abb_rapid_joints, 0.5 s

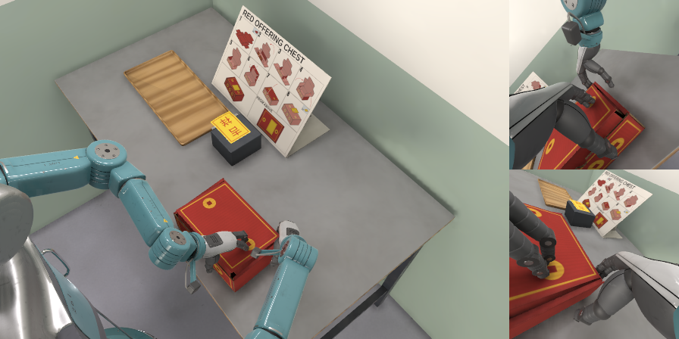R joints 73 27 -73 62 87 -52 -9, 611 -119 72, -18 15 -97, 78 63 -5, 72, tips 15 3 124, 21 90 125, 4 90 125. L joints 74 2 -89 95 24 -93 88, 480 -77 109, 10 1 -99, -99 4 -10, 92, tips 15 5 125, 21 -101 125, 4 -102 125. Torso joints 294. Base. Camera 268 -492 1173, 33 46 -83, 80 -60 -1
T_ROB_R: MoveAbsJ [73.2,26.9,-73.2,61.6,87.1,-51.6,-9.1], vmax, fine, tool0;
T_ROB_R: g_MoveTo 72.0;
T_ROB_R: Set_thumb [14.9,3.2,124.5];
T_ROB_R: Set_index [21.0,90.4,125.1];
T_ROB_R: Set_middle [4.1,90.0,125.4];
T_ROB_L: MoveAbsJ [74.5,1.6,-89.2,95.4,23.9,-92.7,88.4], vmax, fine, tool0;
T_ROB_L: g_MoveTo 91.9;
T_ROB_L: Set_thumb [14.9,5.3,124.6];
T_ROB_L: Set_index [21.2,-100.9,125.3];
T_ROB_L: Set_middle [3.9,-102.2,125.3];
Set_torso [293.7];
Set_base [0.0,0.0,0.0];

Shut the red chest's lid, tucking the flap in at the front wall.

T_ROB_R: MoveAbsJ [73.2,26.9,-73.2,61.6,87.2,-51.6,-9.2], vmax, fine, tool0;
T_ROB_R: g_MoveTo 71.5;
T_ROB_R: Set_thumb [15.0,3.2,124.5];
T_ROB_R: Set_index [21.2,89.2,125.2];
T_ROB_R: Set_middle [4.1,90.2,125.4];
T_ROB_L: MoveAbsJ [73.0,1.8,-87.2,93.2,28.3,-90.7,85.9], vmax, fine, tool0;
T_ROB_L: g_MoveTo 96.0;
T_ROB_L: Set_thumb [14.9,9.0,124.5];
T_ROB_L: Set_index [20.9,-102.6,125.3];
T_ROB_L: Set_middle [4.9,-104.5,125.0];
